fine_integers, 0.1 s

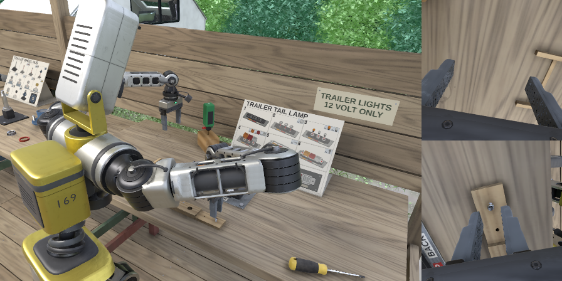R 329 -204 876, 0 0 -100, -98 -20 0, 24. L 552 275 963, 0 -1 -100, -98 -20 1, 88. Base. Camera -264 -707 1514, 66 60 -44, 68 -73 3
32901,-20377,87565,-24329,19876,-7,2386,55162,27497,96303,24287,-19754,57,8787,0,0,0

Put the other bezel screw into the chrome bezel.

32901,-20368,87222,-24328,19876,-8,2386,55158,27490,96307,24287,-19754,56,8787,-10,-7,-3
